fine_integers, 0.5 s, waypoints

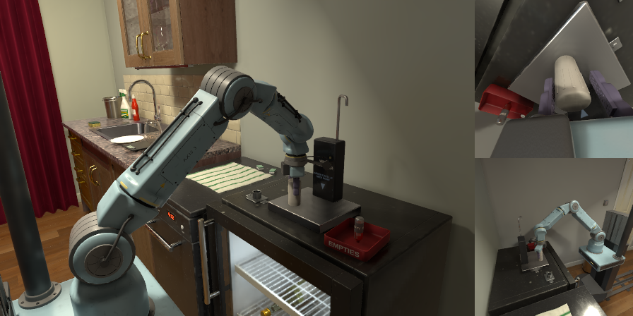R 643 32 85, 0 0 -100, 54 84 0, 51. Base. Camera -49 -628 474, 56 78 -28, 80 -59 -4
64258,3234,8491,8770,30141,-55,5076,0,0,0

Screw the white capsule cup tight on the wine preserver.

64395,3320,8403,8343,30258,-59,0,9,0,-2
